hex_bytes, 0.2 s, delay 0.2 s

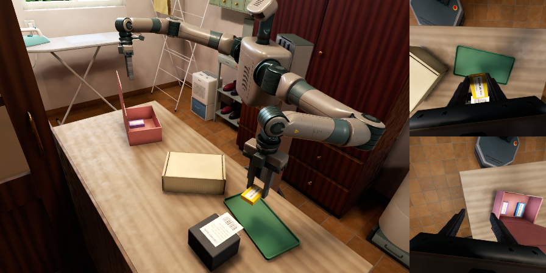R -376 564 1416, 7 99 -16, 36 -17 -92, 75. L 210 626 645, 0 100 -1, 74 -1 -67, 47. Base. Camera 767, 3 55 83, 100 -6 0

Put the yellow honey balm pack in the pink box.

8008008008008008006A282C5088067FC8088C4A5F800800800
